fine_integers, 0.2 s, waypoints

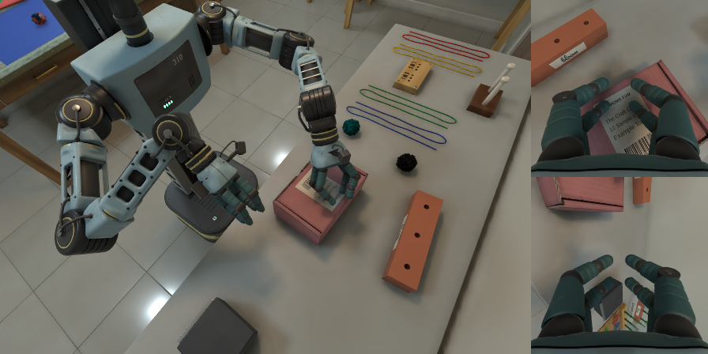R 534 -183 179, 76 -6 -65, 64 -4 76, 15, tips 19 -16 131, 19 15 131, -19 15 131, -19 -16 131. L 655 -7 107, 55 -38 -74, -57 -82 0, 27, tips 18 22 131, 19 -22 131, -19 -22 131, -19 22 131. Base. Camera 719 -317 688, -35 37 -86, 80 59 -7
53418,-18311,17926,17478,16375,7519,1502,1855,-1573,13102,1857,1549,13101,-1857,1549,13088,-1857,-1550,13075,65547,-658,10737,26236,-8181,10051,2750,1834,2188,13053,1857,-2182,13091,-1857,-2206,13096,-1857,2186,13073,0,0,0

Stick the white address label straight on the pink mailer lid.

53418,-18273,17882,17476,16366,7515,1508,1855,-1562,13177,1857,1581,13111,-1857,1603,13098,-1857,-1640,13133,65474,-710,10393,26290,-8070,10006,2798,1833,2192,13050,1857,-2245,13076,-1857,-2179,13101,-1857,2196,13068,2,-5,-1
